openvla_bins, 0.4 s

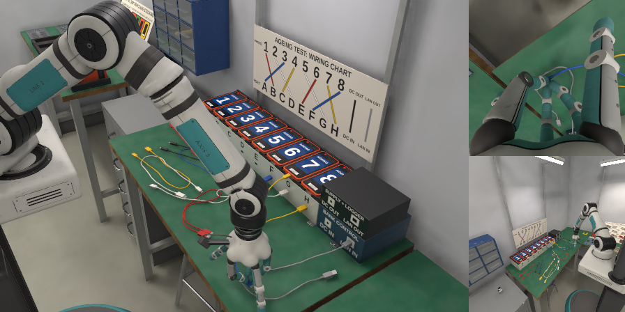R 31 287 1005, 1 83 56, 81 -34 49, 2, tips 0 -8 144, 100 -32 140, 7 7 145, -6 8 145, -89 -29 145. Base. Camera 861, -1 -82 -57

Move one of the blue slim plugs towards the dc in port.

156 119 145 127 39 67 0 128 128 128 128 128 128 128 128 128 128 128 128 128 128 128 128 128 128
